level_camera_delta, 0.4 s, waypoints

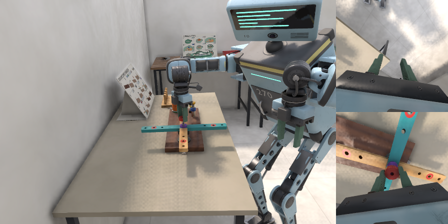R 35 474 1060, 1 100 0, 45 0 -89, 36. L 350 406 689, 0 100 -1, 45 -1 -89, 48. Base. Camera 617, -3 38 92, 100 7 0

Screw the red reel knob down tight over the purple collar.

R501506499500500500491 L500500500 B500500500
